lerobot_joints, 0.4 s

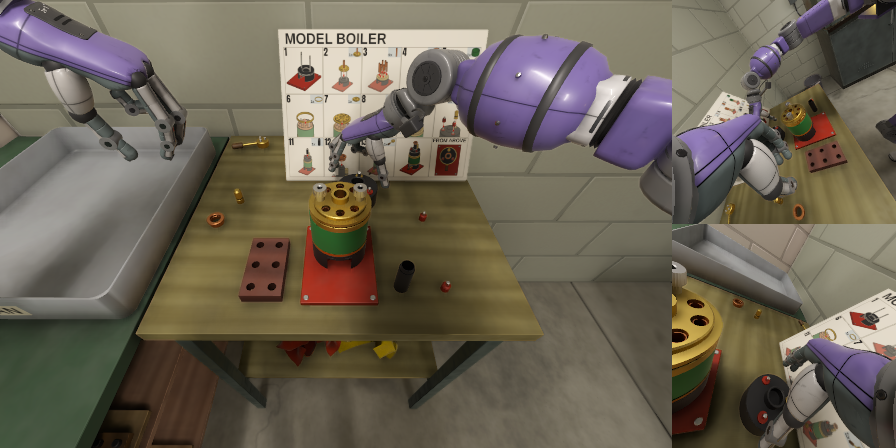R joints 120 30 -94 74 102 -50 -19, 632 -46 72, 0 0 -100, 52 86 0, 96, tips 15 -11 123, 24 104 125, 6 105 125, -10 40 66. L joints 107 61 -46 102 110 -91 -31, 472 224 232, 0 0 -100, -26 97 0, 26, tips 15 -27 124, 24 -68 126, 7 -67 125, -10 -40 66. Torso joints 357. Base. Head 0 48. Camera 186 0 414, 67 0 -74, 0 -100 0
{"right_j1.pos": 120.0, "right_j2.pos": 29.7, "right_j3.pos": -93.6, "right_j4.pos": 73.6, "right_j5.pos": 101.8, "right_j6.pos": -50.0, "right_j7.pos": -19.5, "right_grip.pos": 100, "right_thumb_x.pos": 14.6, "right_thumb_y.pos": -10.9, "right_thumb_z.pos": 123.4, "right_index_x.pos": 23.9, "right_index_y.pos": 103.9, "right_index_z.pos": 124.8, "right_middle_x.pos": 6.4, "right_middle_y.pos": 104.5, "right_middle_z.pos": 124.9, "right_ring_x.pos": -9.9, "right_ring_y.pos": 40.3, "right_ring_z.pos": 65.9, "left_j1.pos": 106.8, "left_j2.pos": 61.0, "left_j3.pos": -45.9, "left_j4.pos": 101.7, "left_j5.pos": 110.3, "left_j6.pos": -90.9, "left_j7.pos": -31.1, "left_grip.pos": 27, "left_thumb_x.pos": 15.0, "left_thumb_y.pos": -26.6, "left_thumb_z.pos": 124.1, "left_index_x.pos": 24.0, "left_index_y.pos": -67.5, "left_index_z.pos": 125.8, "left_middle_x.pos": 6.7, "left_middle_y.pos": -67.3, "left_middle_z.pos": 124.8, "left_ring_x.pos": -9.7, "left_ring_y.pos": -40.4, "left_ring_z.pos": 65.9, "t1.pos": 356.5, "forward.pos": 0.0, "left.pos": 0.0, "turn_left.pos": 0.0, "pan.pos": -0.1, "tilt.pos": 48.0}

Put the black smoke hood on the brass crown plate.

{"right_j1.pos": 118.8, "right_j2.pos": 29.5, "right_j3.pos": -93.7, "right_j4.pos": 73.3, "right_j5.pos": 101.0, "right_j6.pos": -49.0, "right_j7.pos": -19.7, "right_grip.pos": 100, "right_thumb_x.pos": 14.7, "right_thumb_y.pos": -10.9, "right_thumb_z.pos": 123.4, "right_index_x.pos": 23.8, "right_index_y.pos": 104.0, "right_index_z.pos": 124.8, "right_middle_x.pos": 6.3, "right_middle_y.pos": 104.6, "right_middle_z.pos": 124.9, "right_ring_x.pos": -9.9, "right_ring_y.pos": 40.3, "right_ring_z.pos": 66.0, "left_j1.pos": 106.8, "left_j2.pos": 61.0, "left_j3.pos": -45.9, "left_j4.pos": 101.7, "left_j5.pos": 110.3, "left_j6.pos": -90.9, "left_j7.pos": -31.1, "left_grip.pos": 26, "left_thumb_x.pos": 15.1, "left_thumb_y.pos": -26.5, "left_thumb_z.pos": 124.1, "left_index_x.pos": 24.3, "left_index_y.pos": -66.7, "left_index_z.pos": 124.9, "left_middle_x.pos": 6.7, "left_middle_y.pos": -67.4, "left_middle_z.pos": 124.9, "left_ring_x.pos": -9.8, "left_ring_y.pos": -39.9, "left_ring_z.pos": 65.3, "t1.pos": 356.5, "forward.pos": 0.0, "left.pos": 0.0, "turn_left.pos": 0.0, "pan.pos": -0.1, "tilt.pos": 48.0}
